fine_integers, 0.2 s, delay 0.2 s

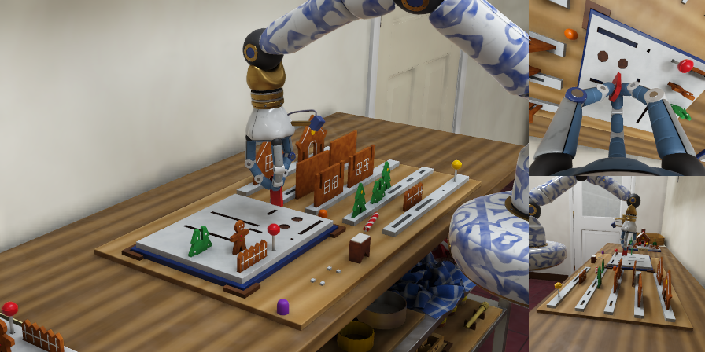R 554 -44 896, -10 2 -100, 55 83 -4, 5, tips 0 -12 146, 8 5 145, -8 5 145. Camera 314 1274 1397, 18 -92 -34, -98 -20 1
55375,-4392,89622,-8775,-29163,192,494,0,-1217,14604,827,495,14475,-794,538,14472

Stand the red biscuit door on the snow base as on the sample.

58602,389,87005,-6353,-29712,126,0,0,209,13795,-191,-682,13665,106,-463,13772
